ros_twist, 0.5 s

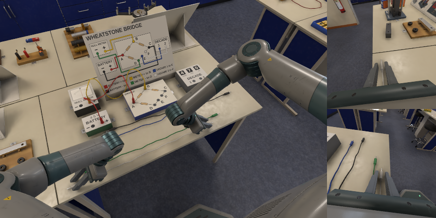R 509 -189 24, -4 -71 -70, -100 5 0, 24. L 512 441 24, -1 71 -70, 100 1 0, 24. Base. Camera 171 249 828, 51 -29 -81, -46 -89 3

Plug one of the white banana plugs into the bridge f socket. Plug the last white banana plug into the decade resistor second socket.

right_twist: {linear: {x: 0.000, y: 0.001, z: -0.002}, angular: {x: 0.00, y: -0.01, z: 0.00}}
right_gripper: {position: 0.024}
left_twist: {linear: {x: -0.002, y: 0.000, z: -0.004}, angular: {x: 0.00, y: 0.00, z: 0.00}}
left_gripper: {position: 0.024}
cmd_vel: {linear: {x: 0.000, y: 0.000}, angular: {z: 0.000}}
